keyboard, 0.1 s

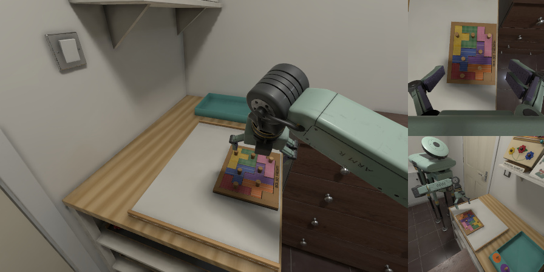R 151 314 396, 16 85 50, 95 0 -30, 120. Base. Camera 1280, 0 55 83, 100 0 0

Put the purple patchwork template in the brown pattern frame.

esc
